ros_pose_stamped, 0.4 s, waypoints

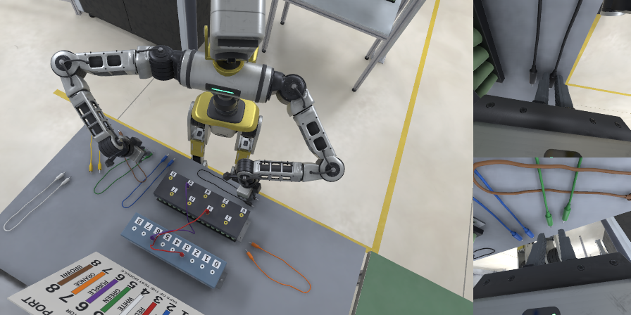R 240 -284 60, -44 23 -87, -46 -89 0, 23. L 317 183 14, 9 26 -96, -95 31 0, 12. Base. Camera 717 92 1102, -46 0 -89, -19 98 9
right_pose: {position: {x: 0.2396, y: -0.2844, z: 0.0595}, orientation: {x: -0.938, y: 0.231, z: 0.250, w: 0.061}}
right_gripper: {position: 0.0235}
left_pose: {position: {x: 0.3170, y: 0.1831, z: 0.0143}, orientation: {x: -0.582, y: 0.801, z: 0.082, w: 0.114}}
left_gripper: {position: 0.0116}
base: {forward: 0.0000, left: 0.0000, turn_left: 0.000}

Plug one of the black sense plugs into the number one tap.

right_pose: {position: {x: 0.2397, y: -0.2843, z: 0.0595}, orientation: {x: -0.938, y: 0.231, z: 0.250, w: 0.061}}
left_pose: {position: {x: 0.3191, y: 0.1827, z: 0.0363}, orientation: {x: -0.583, y: 0.801, z: 0.079, w: 0.113}}
left_gripper: {position: 0.0000}
base: {forward: 0.0001, left: 0.0001, turn_left: 0.000}
